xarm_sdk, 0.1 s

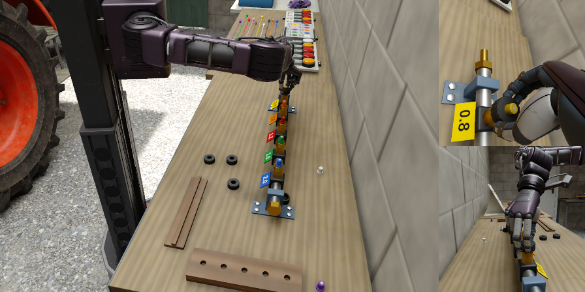R 519 39 957, -1 -1 -100, 75 67 -1, 28, tips 12 20 104, 20 60 105, 5 60 105, -8 35 48, -19 35 44. Base. Camera 189 -998 1495, 7 80 -60, 100 -9 0
arm.set_servo_cartesian([518.7, 39.1, 956.7, -179.3, 0.0, 131.8])
arm.set_gripper_position(294)
arm.move_thumb(11.8, 19.7, 104.1)
arm.move_index(20.4, 60.1, 105.3)
arm.move_middle(5.3, 60.3, 105.1)
arm.move_ring(-8.2, 35.2, 48.4)
arm.move_little(-18.5, 34.7, 43.8)
base.move(0.0, 0.0, 0.0)

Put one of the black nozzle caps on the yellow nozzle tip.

arm.set_servo_cartesian([519.0, 39.2, 956.4, -179.7, 0.2, 104.2])
arm.set_gripper_position(135)
arm.move_thumb(13.9, 30.3, 102.1)
arm.move_index(19.5, 54.3, 104.3)
arm.move_middle(5.2, 54.2, 103.5)
arm.move_ring(-8.3, 35.7, 47.6)
arm.move_little(-18.3, 34.9, 43.6)
base.move(-0.1, 0.0, 0.0)
